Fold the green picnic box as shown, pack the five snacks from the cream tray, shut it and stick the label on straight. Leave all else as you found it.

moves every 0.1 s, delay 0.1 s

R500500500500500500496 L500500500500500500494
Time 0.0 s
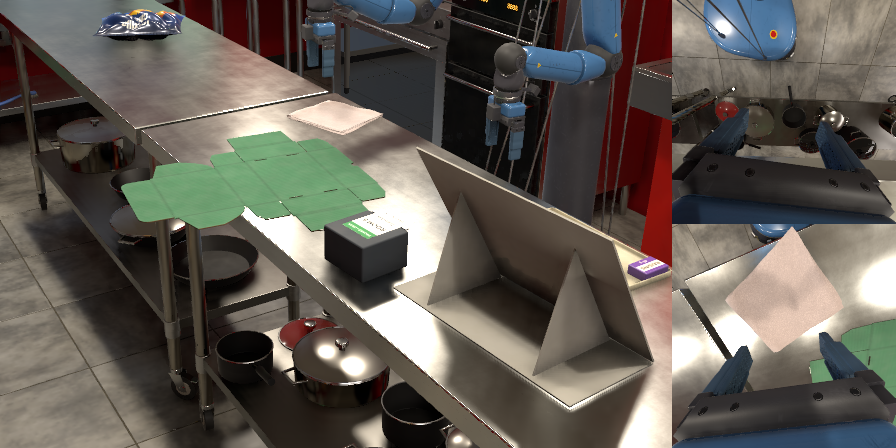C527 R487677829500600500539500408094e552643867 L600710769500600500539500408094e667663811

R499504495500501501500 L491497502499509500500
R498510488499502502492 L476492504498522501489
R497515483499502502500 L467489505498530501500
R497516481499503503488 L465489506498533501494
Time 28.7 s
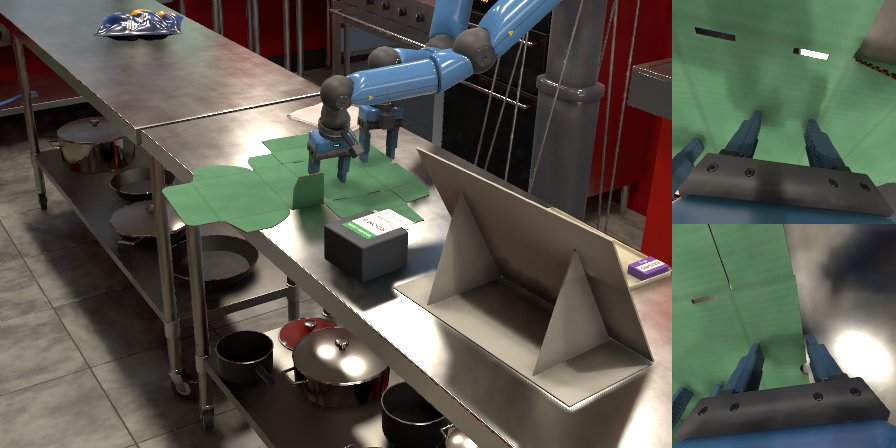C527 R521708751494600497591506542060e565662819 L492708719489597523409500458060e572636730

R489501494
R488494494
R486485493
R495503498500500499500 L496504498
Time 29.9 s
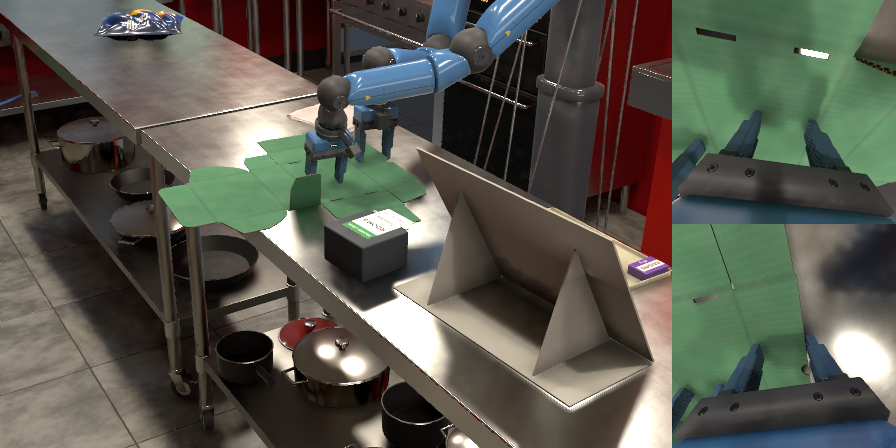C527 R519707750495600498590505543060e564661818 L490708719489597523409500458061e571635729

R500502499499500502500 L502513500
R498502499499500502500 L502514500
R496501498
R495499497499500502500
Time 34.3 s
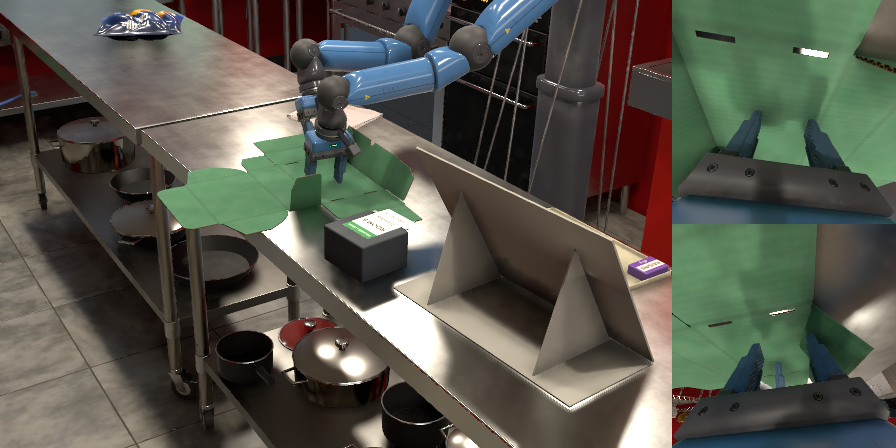C527 R494702750522587456589500545060e545656820 L490708719489597522409500458060e570634729

R486492503500500503500
R461476511500500507500
R449467522502500511500
R452468534506501512500
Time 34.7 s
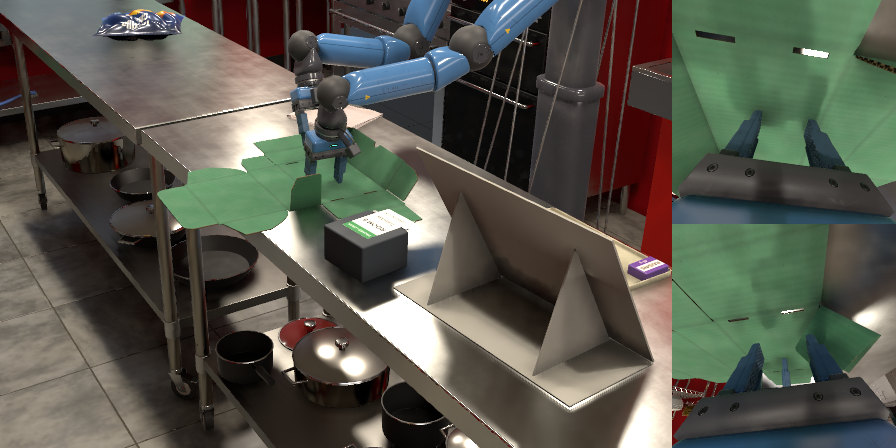C527 R485696753515588455589508545060e544656820 L490708719489597523409500458060e570634729

R460478529506504511500
R467492513503509508497
R471501501500515504500
R472504497499521502500
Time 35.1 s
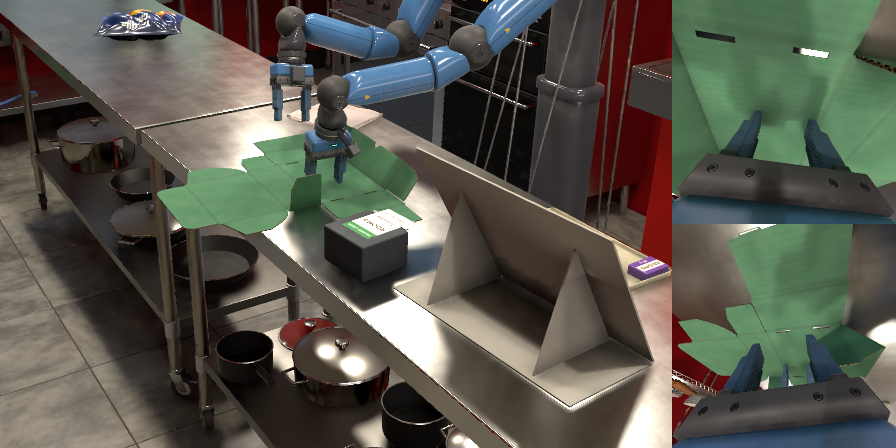C527 R469688763498592460591518537060e539654821 L490708719489597522409499458060e570634729

R472507496499529499500
R472510494498537496497
R475510493497537495500
R481510494498533494500
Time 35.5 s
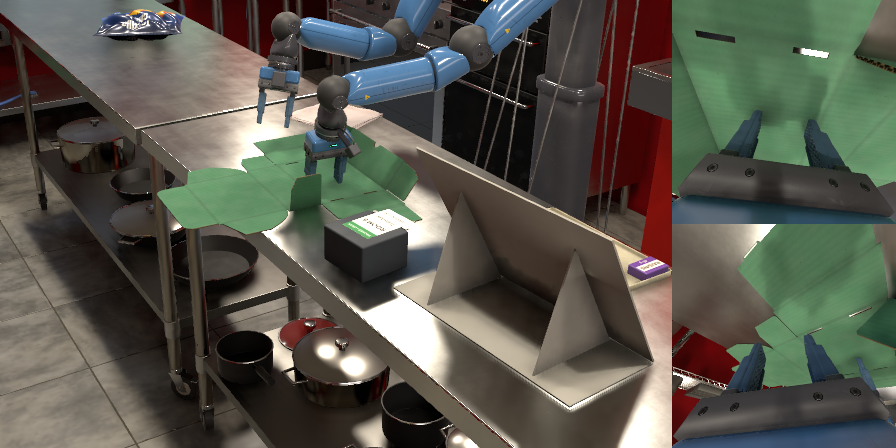C527 R458691762483591462599515491055e537652820 L490708719489597522409500458060e570634729

R484511495498530494500
R485511495498528494497
R485512494497529494500
R485515494497531493500
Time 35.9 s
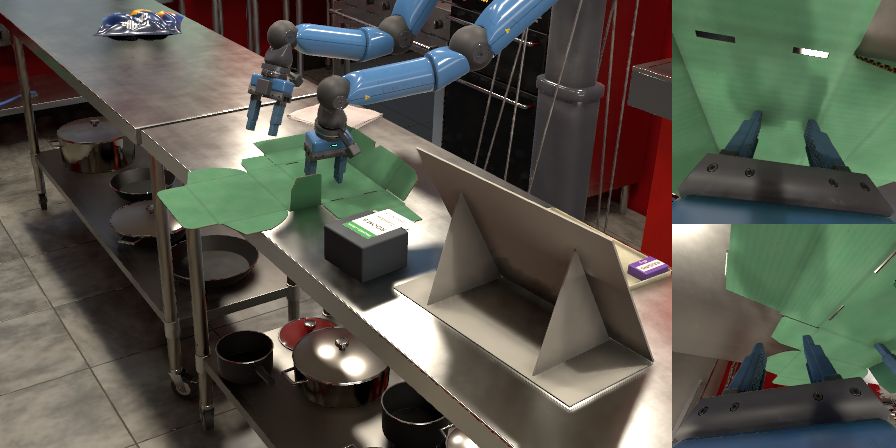C527 R451695760476592469585505448052e534650817 L490708719489597522409500458060e570634729

R485516494497532493500
R485516494497533492500
R489512495498524494500
R494506497499511498497
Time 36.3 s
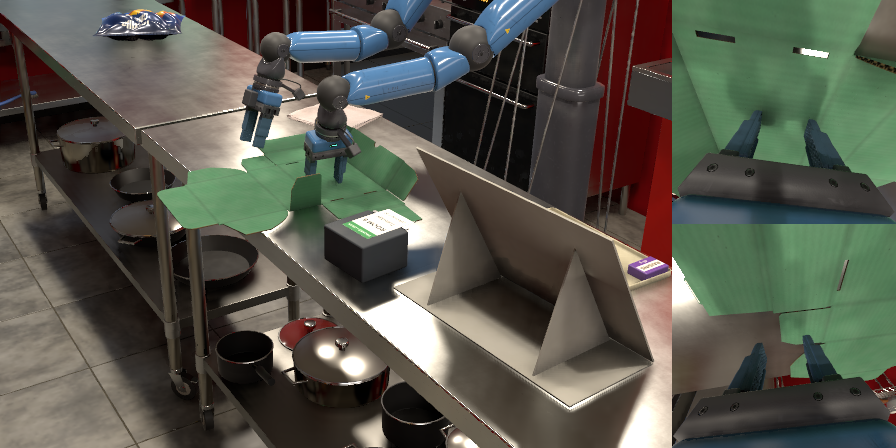C527 R445701758473593477552494415052e530645813 L490708719489597522409500458060e570634729

R498502498500503500497
R499501499500500500497
hold
R498502499
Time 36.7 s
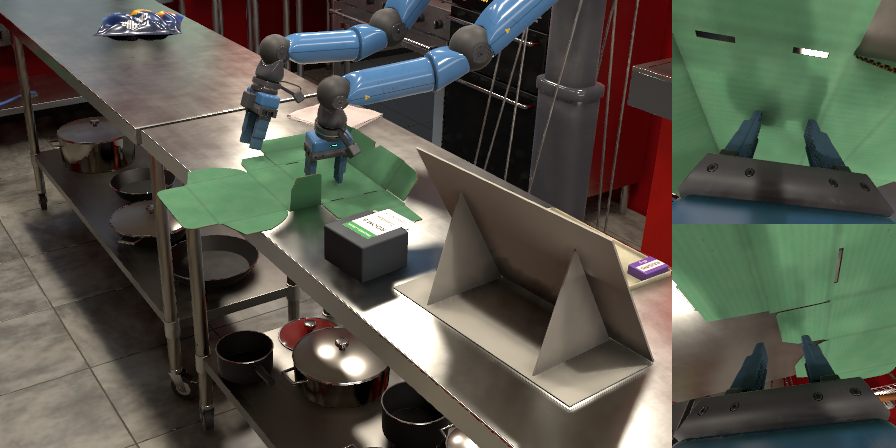C527 R445701758472594478547493412049e529644812 L490708719489597522409500458060e570634729

hold
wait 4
R500502499
hold
hold
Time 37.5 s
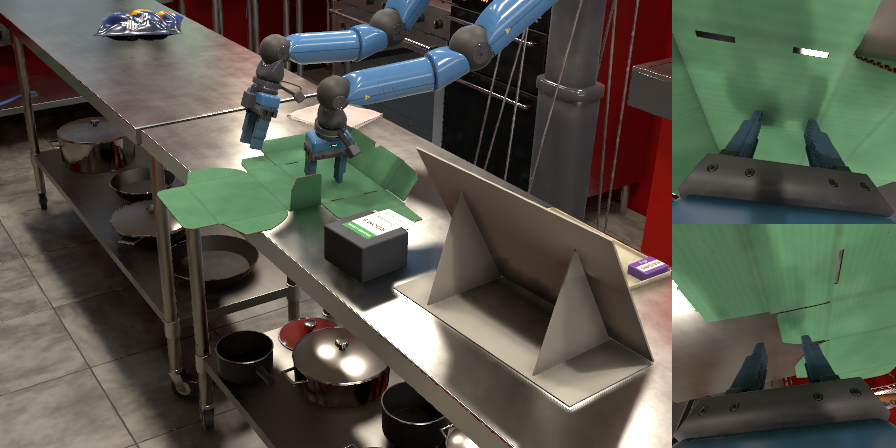C527 R446702758472594478547493412049e529644812 L490708719489597522409500458060e570634729

R498501499
hold
R498502498
R498508495
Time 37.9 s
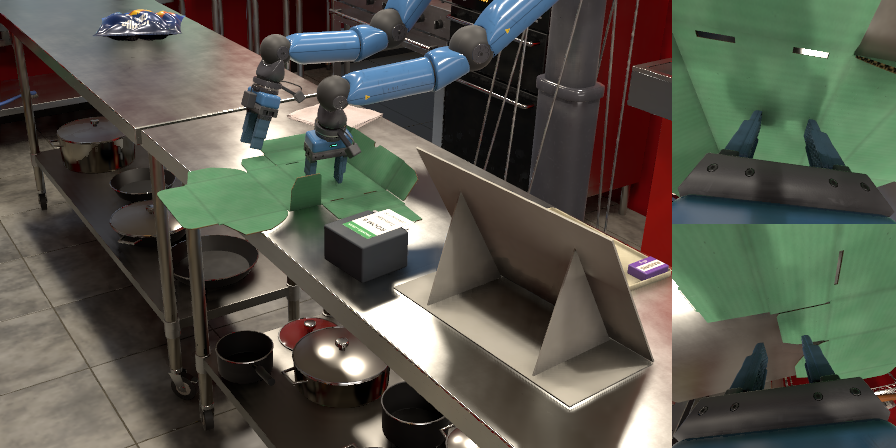C527 R445701758472594478548493412049e529644812 L490708719489597522409500458060e570634729

R497515491
R497518490
R498518490501500499500
R498512493
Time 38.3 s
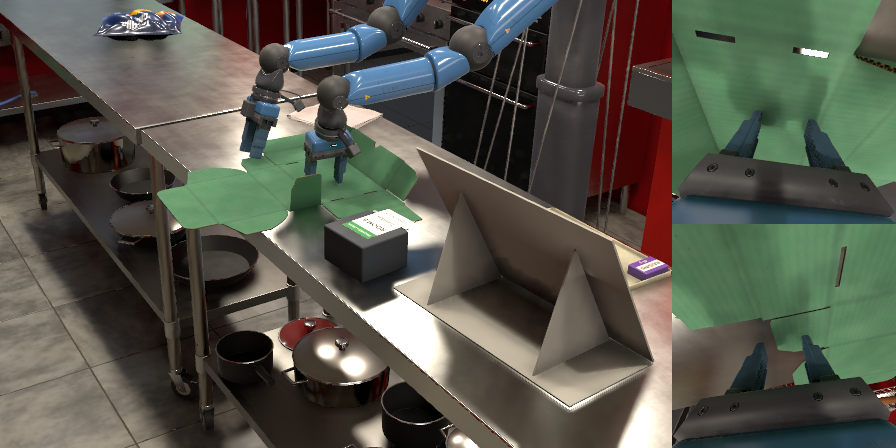C527 R445707755473594478547493412049e528642810 L490708719489597522409500458060e570634729

hold
R500504495
R502504492
R503504489
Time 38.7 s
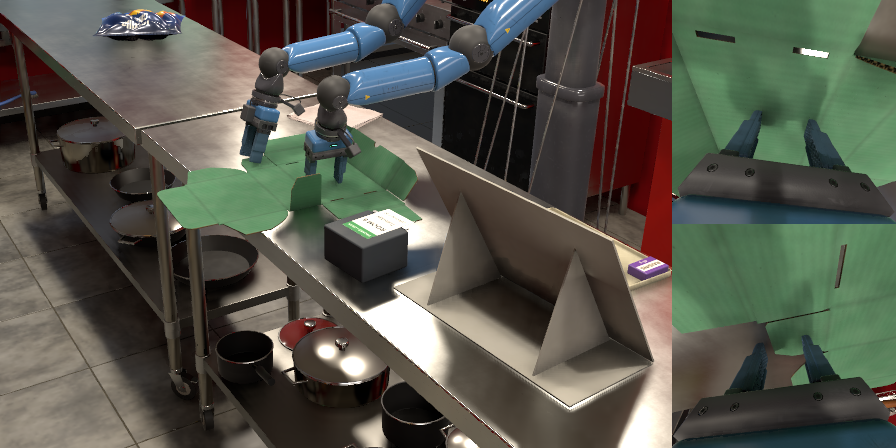C527 R445708753473594479547494412050e527640808 L490708719489597522409499458060e570634729

R503502489
R503491490
R502477491498500499500
R505471486
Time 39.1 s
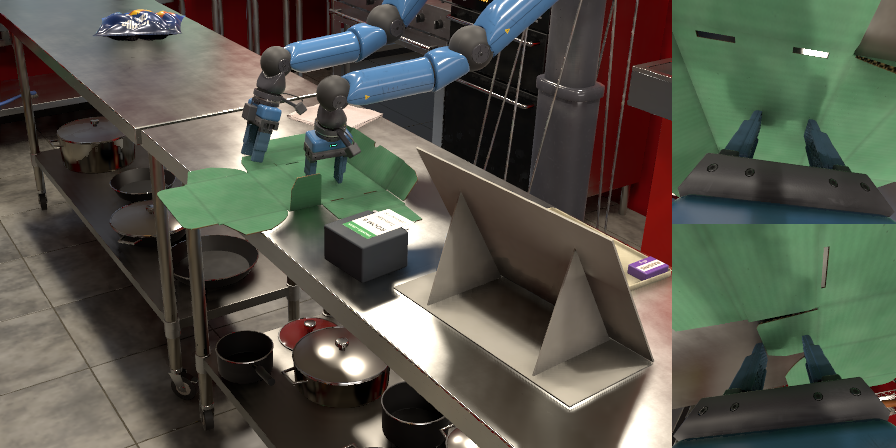C527 R446705751473594479547494412050e527641807 L490708719489597522409500458060e570634729

R506474483498499499500
R501485494495498497500
R493498510491496495500
R489515518489496494500
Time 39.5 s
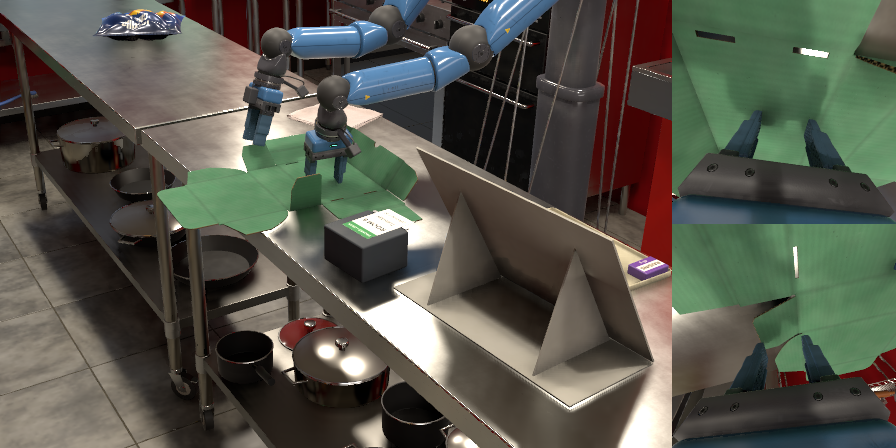C527 R448696749476593474549488413049e528641807 L490708719489597523409499458060e570634729

R492527515488496494500
R502523500483498494500
R512508485479501493500
R514488478482501493500
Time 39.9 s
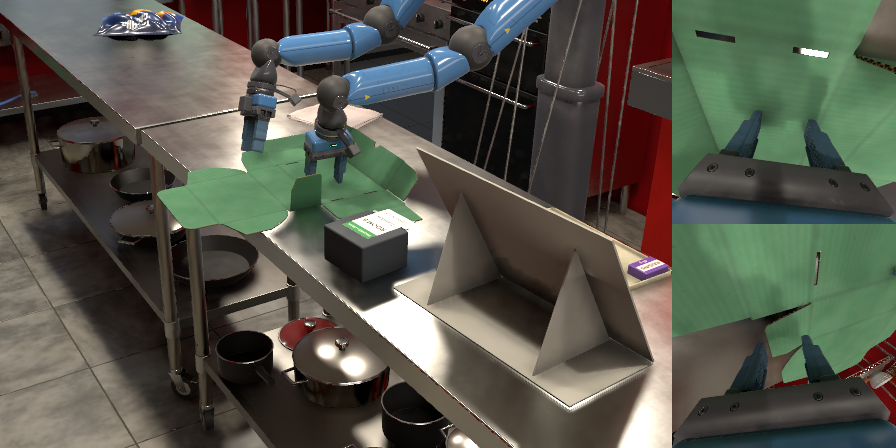C527 R447704752486587452550465421049e526643815 L490708719489597522409500458060e570634729

R514475473487497494500
R517477469492488501500
R519485467496480509500
R520498465500482507500
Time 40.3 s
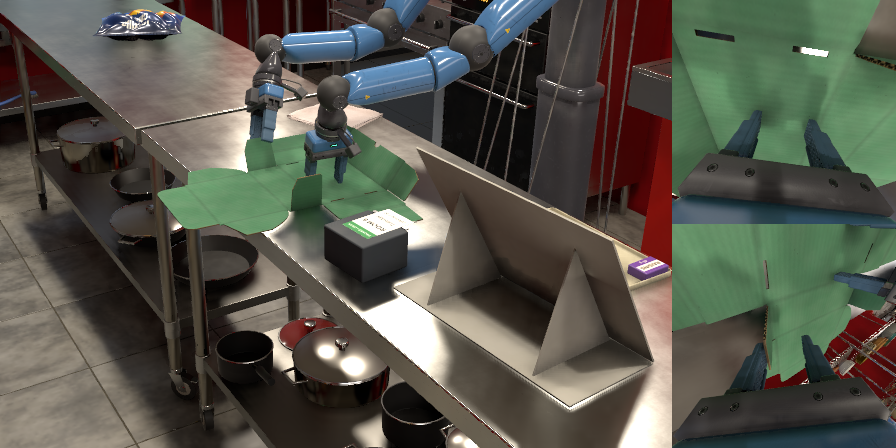C527 R454694742493578437557452434049e528645816 L490708719489597522409500458061e570634729

R517509465502490501500
R513522469503496497500
R509531476503499496500
R504523486
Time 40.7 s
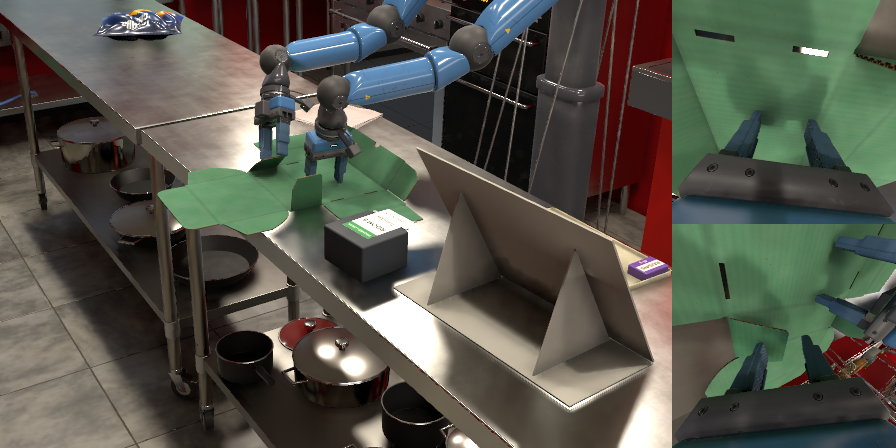C527 R462699728500579439567455441049e527641808 L490708719489597522409500458061e570634729

R500509495501500499500
hold
hold
R493485507503501503500 L502513501
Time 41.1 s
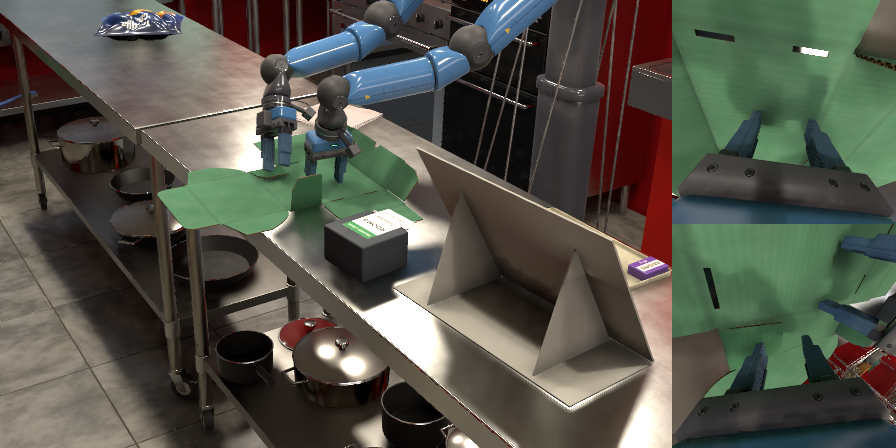C527 R463703726501580440566455441049e526638805 L490708719489597522409500458061e570634729

R488466517506502507500 L502511501
R485460522508503509500 L502504501
R485466524511500509500 L502485501
R490473521513493508504 L502463500
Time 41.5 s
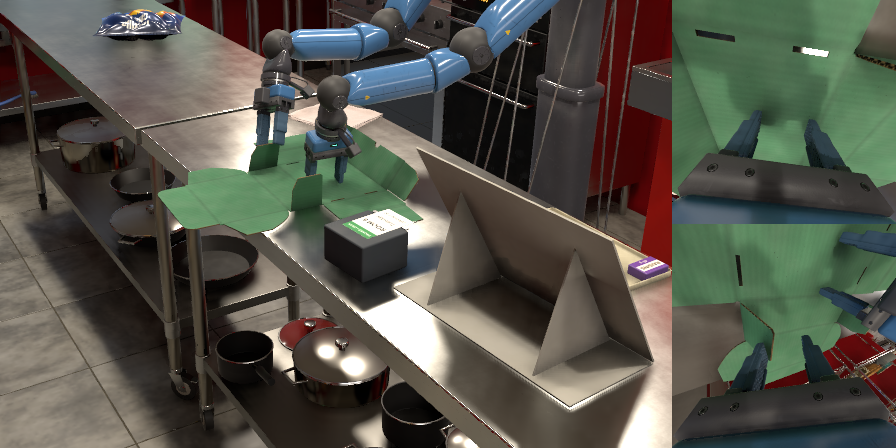C527 R458690734491585448569468435049e530643808 L491708719490597523409500458061e571635729

R508481509511478508500 L503450498
R524488497508466508507 L512456496500500502500
R528494492506464507500 L529471490500500505500
R526498492505467506500 L544485484499499506500
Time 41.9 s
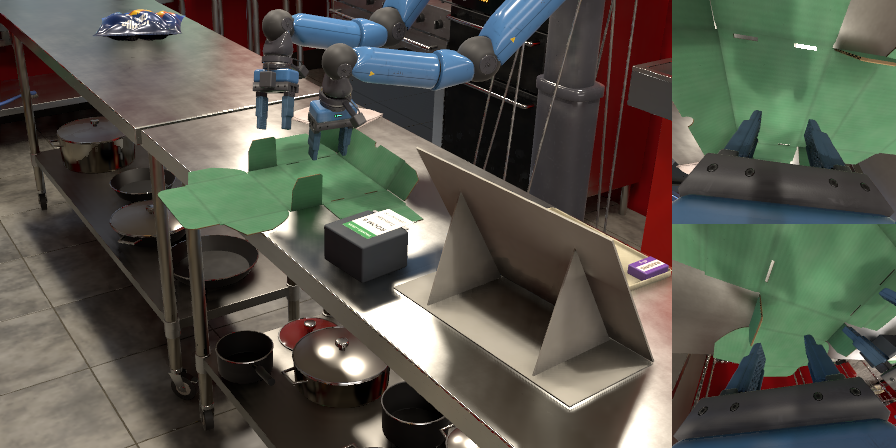C527 R463683736497591458591486462056e529642807 L494690717487597522409497458061e575640730

R527507492505467505503 L553491480499499507500
R529522491506463506500 L563493476499499510500
R529533491507462507500 L569494475498499511500
R526538492506466506500 L561495479498499509500
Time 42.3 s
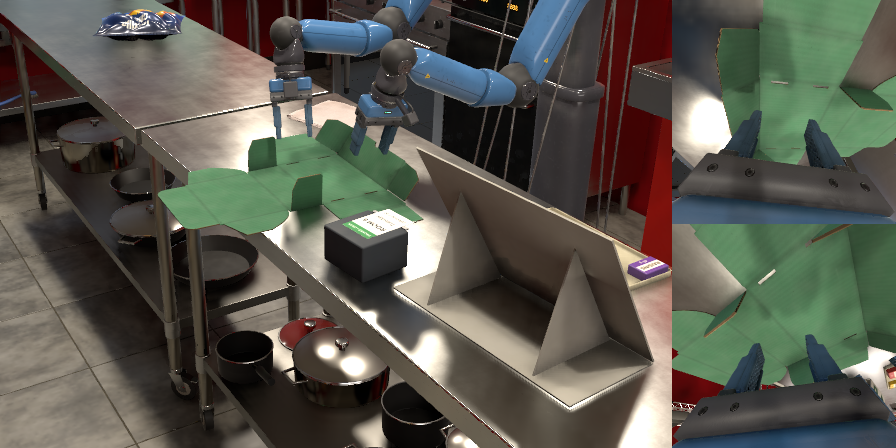C527 R475689732508594468599496514059e531641803 L519686708473594520411484457061e597655731

R521539494505472505500 L547499484499499506500
R511531497502484503500 L526510491500499503500
R502521500 L508522498500500501500
R499515501500500500500 L500529501
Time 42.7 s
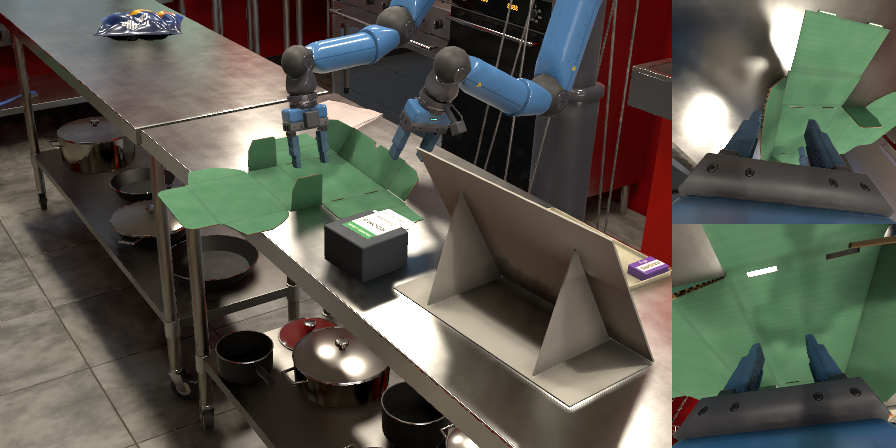C527 R483703730512597477589500546059e533639798 L535688702465592518414476456061e615663735

R499512501 L499531500
R500509500 L501525500
R501507500 L502517500
R501506500 L501512500
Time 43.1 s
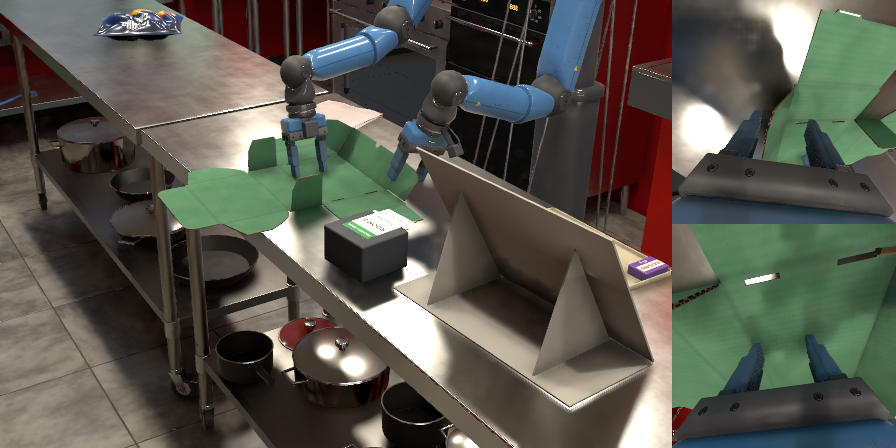C527 R482708730512597477589500545059e533639798 L535700703466592518413476456061e618664738

R501509500 L500510500
R501511500 L499508500
R501512500 L499506499
R502513500
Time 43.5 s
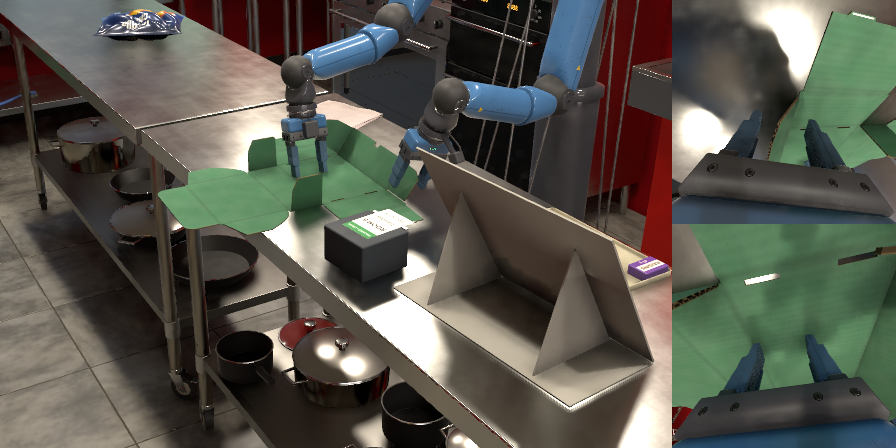C527 R482708730511597477589500545059e532638797 L535703703465592518413476456061e619664738

L498502498
hold
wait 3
L498500499
L498499499
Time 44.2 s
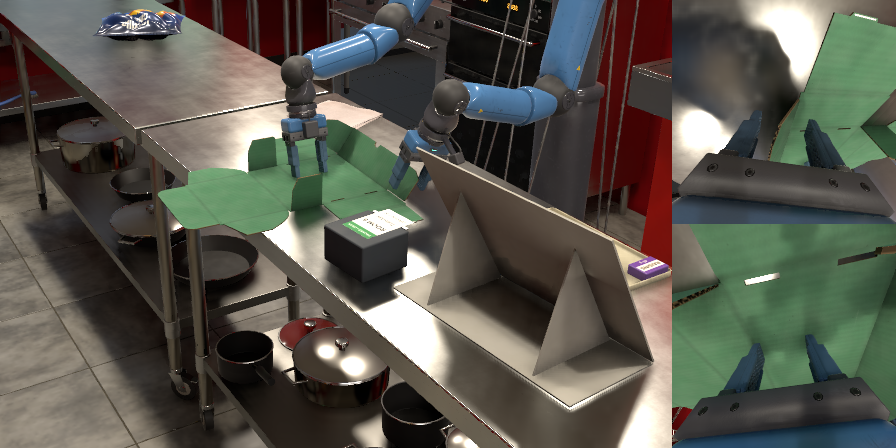C527 R482708730511597477589500545059e532638797 L536704703465592518413476456061e619664738

hold
hold
hold
L493500488505500498500
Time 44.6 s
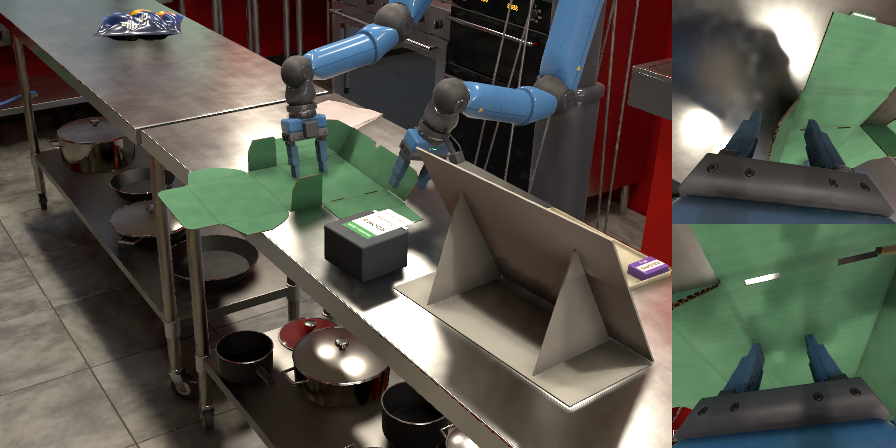C527 R482708730511597477589500545059e532638797 L536703703465592518413476456061e619664738

L486498479509501496500
L475492480511501496500
L467487487510501496500
L462486495509501495500
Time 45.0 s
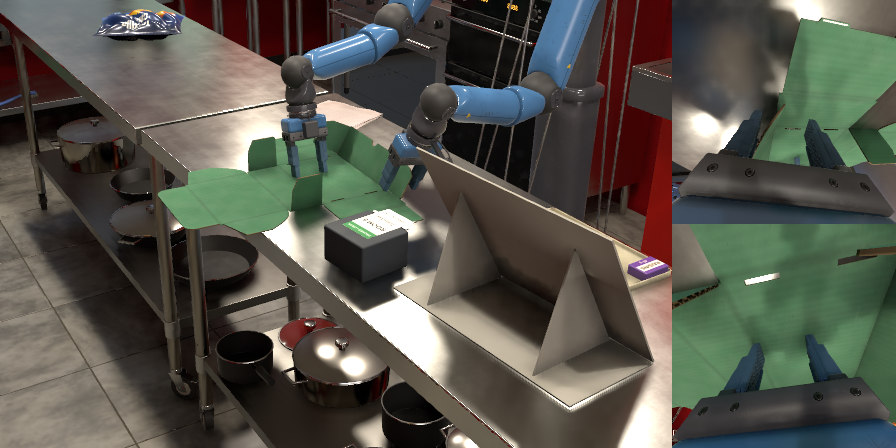C527 R482708730511597477589500545059e532638797 L528700696470590530412486455061e610660729

L461488504508501495500
L465492515507500496500
L470497525506500497500
L476505531505500498500
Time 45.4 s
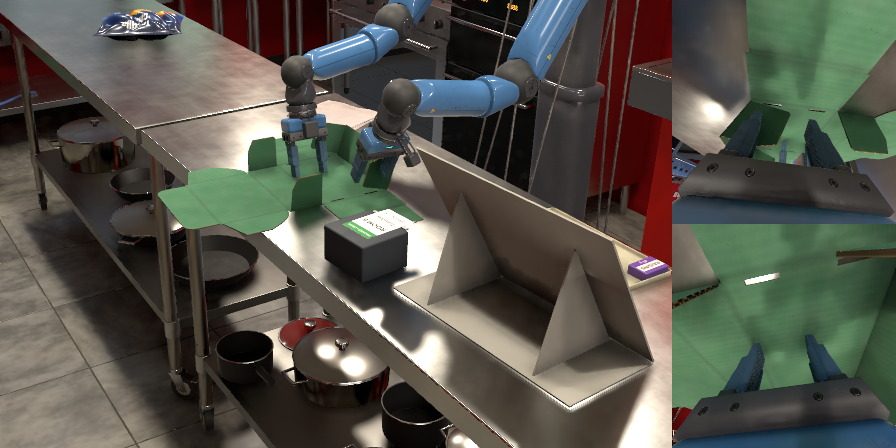C527 R482708730511597477589500545059e532638797 L514696701476588541411497455061e594651721

L483512534504499499500
L495518534
L506521531501500500500
L506514518
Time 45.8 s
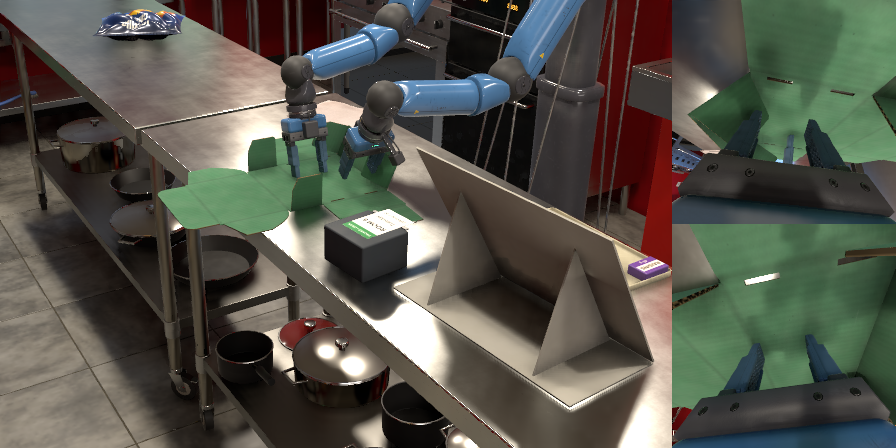C527 R482708730511597477589500545059e532638797 L509701716477587544411500454061e591651726

L500503502
L493486480497500502500
R501511500 L490470460493499504500
R501504500 L497464447490499504500
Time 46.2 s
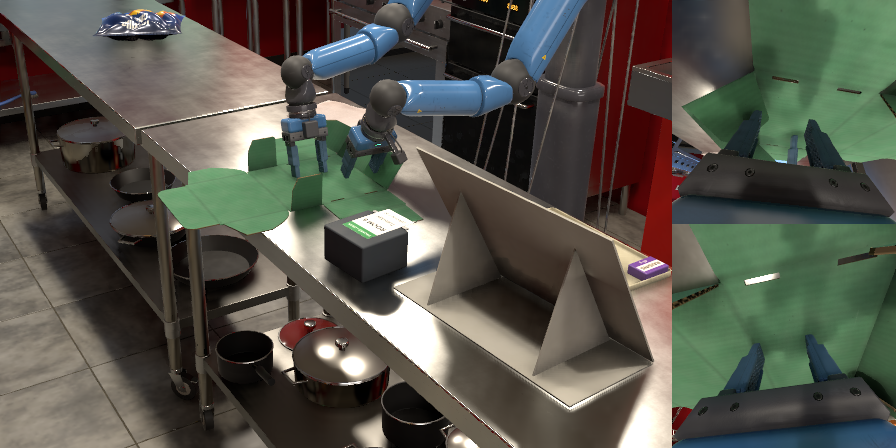C527 R482708730511597477589500545059e532638797 L509698713475587542411496454061e594653728

R501492500 L507469446488499503500
R501469499 L504478462488499502500
R502449500 L496486483489499502504
R511451505498500503500 L489491495490499503500
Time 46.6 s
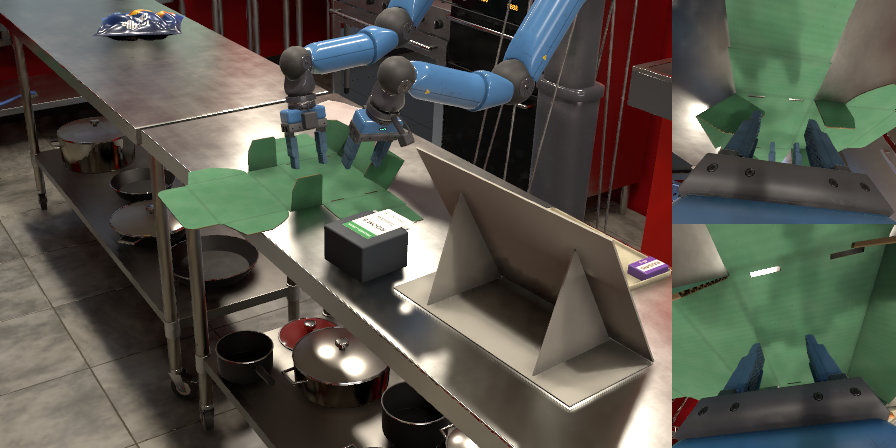C527 R482700729512597477589500545059e533640798 L509687694471592526412485454061e593650722

R520463509496500507497 L486493497490499503511
R529478511495500511500 L485495496492499503500
R536488512494500514500 L486497496494499503500
R540493513493500515500 L487498496495499503510
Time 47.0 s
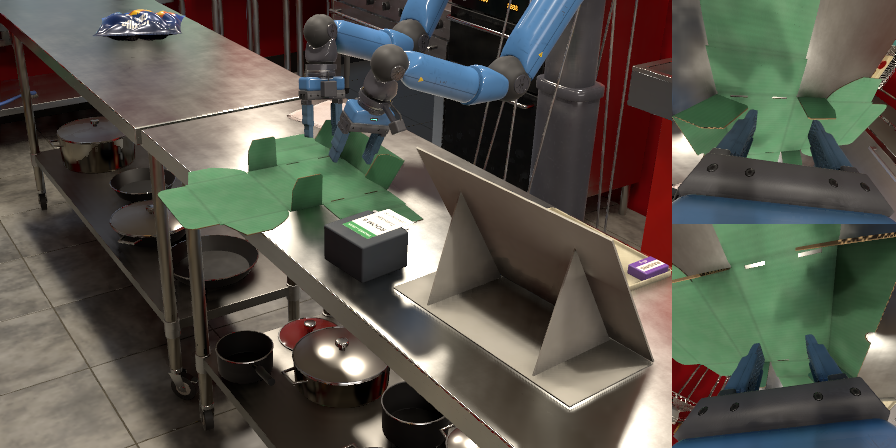C527 R492686733499596471588514545056e543649804 L503684693466593514414475456072e590649723

R544497515492500517497 L482498496495499503500
R549502517491500519494 L476498497495499503512
R552509519490500520500 L471498498495499504500
R552516520490500521500 L468498499495499505500
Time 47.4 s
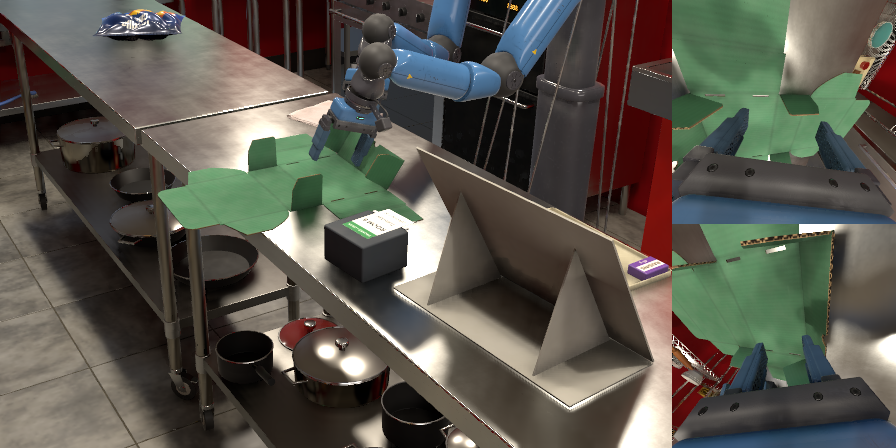C527 R511685740474588459581543541050e565663822 L494683691462592506416468457094e586647724

R536514515493500515500 L476499500497499504500
R515506506
R502501500499499501500
hold
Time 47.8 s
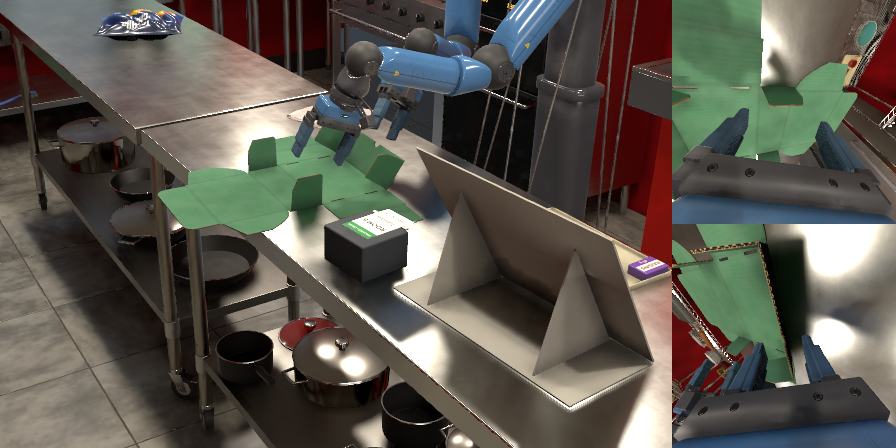C527 R524689745460578452572559537050e580666842 L487682691458591503417463457094e582643724

hold
L500500500
hold
hold
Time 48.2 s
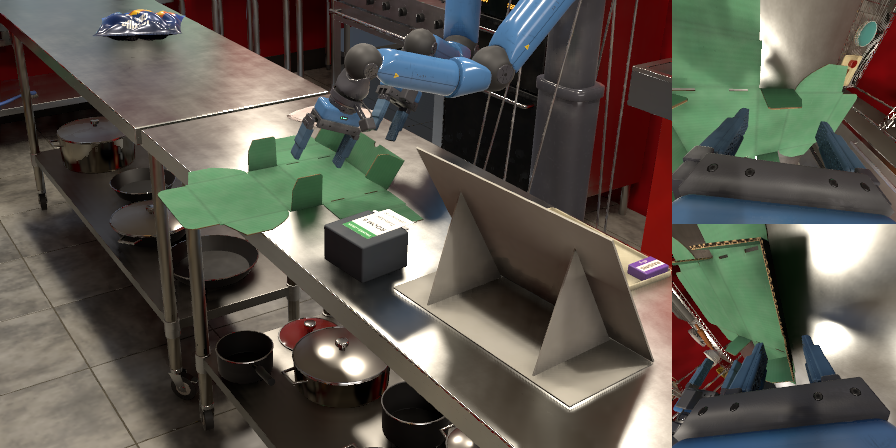C527 R523690744460578452571559537050e580666842 L486683690458591503417463457094e582643724

R502499502
R503499502
R502499501
hold
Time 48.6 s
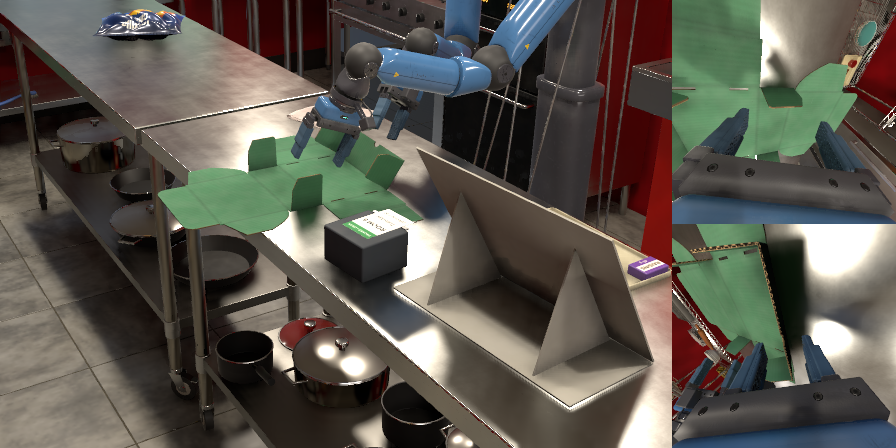C527 R524689745460578452571559537050e580666843 L486683690458591503418463457094e582643724

hold
hold
R496506496500500499495 L500500498
R492512491501500498489 L498502496
R490515488 L495510495
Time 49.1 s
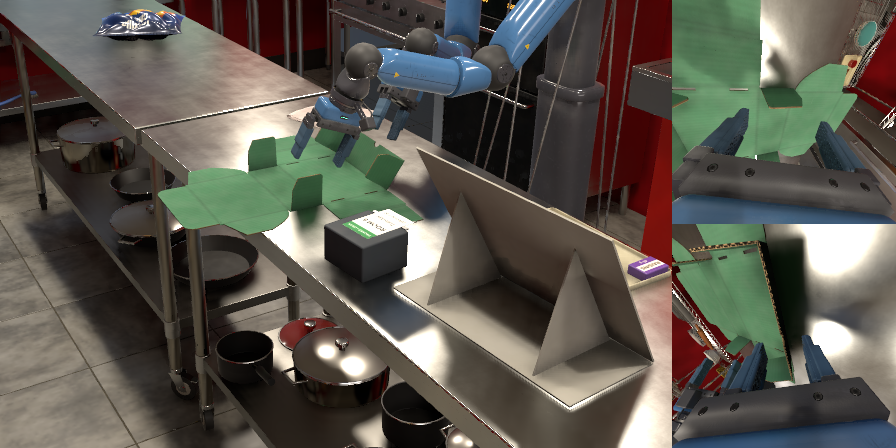C527 R524690745461578452572559537050e580666842 L487683690458591503417463457094e582643723

R490515488501500499491 L491521494
R491514489501500498500 L487536493
R492513490501500498483 L486545494
R495508494 L491533497
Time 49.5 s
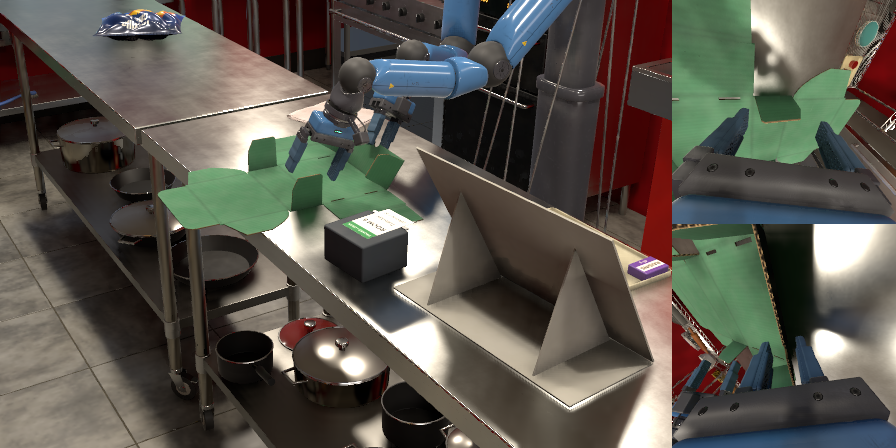C527 R519697740463580453573556538034e577666837 L483692687458591503417463457094e579640722

R498502498
hold
R501499501500500500483 L502499501
hold
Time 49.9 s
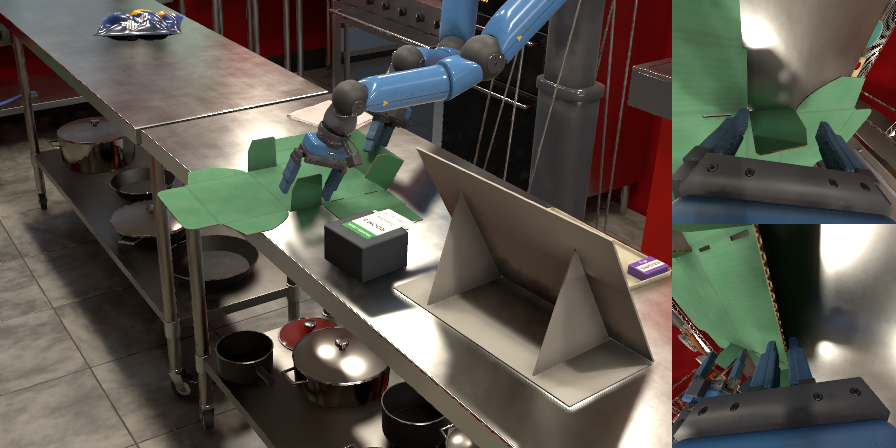C527 R518699738463581454574556538017e576666835 L480701686458591503417463457094e576637720

R500500500
hold
hold
hold
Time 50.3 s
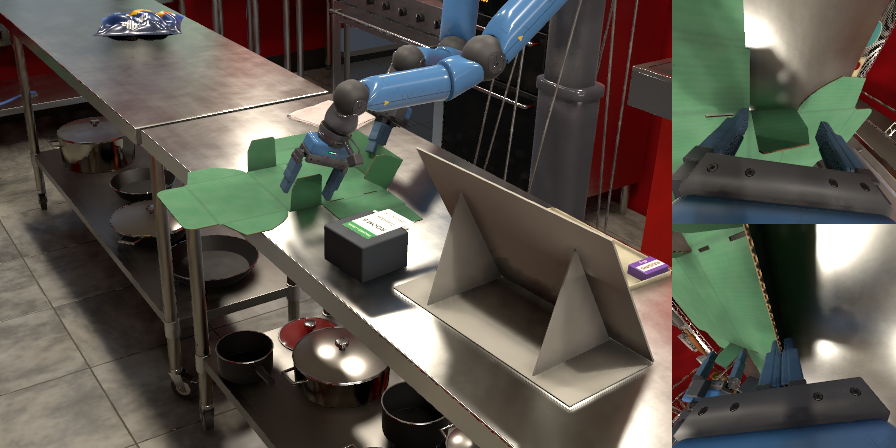C527 R518699738463581454574555538004e576666835 L480701687458591503418463457094e576637720

L501499501
R498498500503500495500 L509499505500500499500
R496497498506500489500 L518497509501500497500
R495496497507500486500 L521490511503500494500
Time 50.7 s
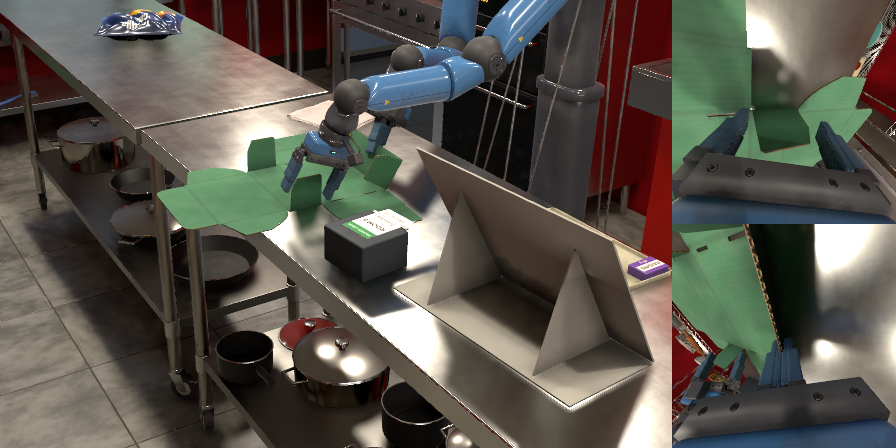C527 R518699738466582455575553539004e575666833 L482700687459591503417464457094e577639721

R494496496508500486500 L520481510506500489500
R492497496508501486500 L522482511508500485500
R491498495507502487500 L524485512508500484500
R490498495507502487500 L526489514508500483500
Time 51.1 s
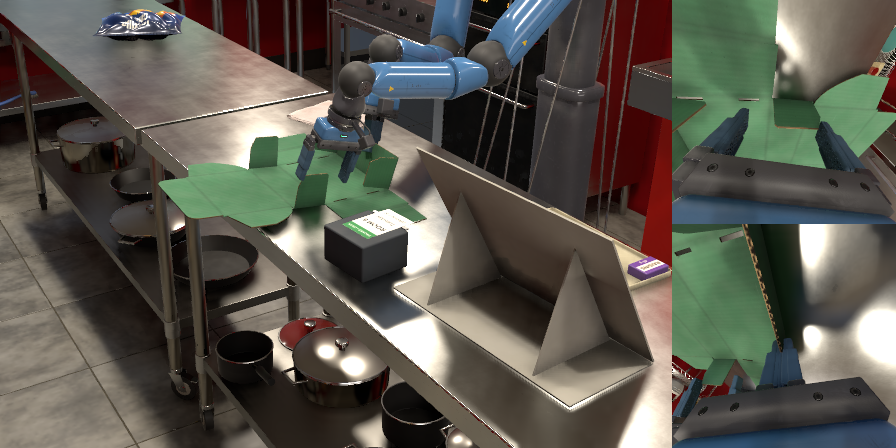C527 R516697737487593465584529546003e566663822 L490693692471595509414478455094e579640722

R490498495507503487500 L528493515509500483500
R491499495506503489500 L530500515507501487500
R492499495505503491500 L530506515505501491489
R494499496503503495500 L525512513
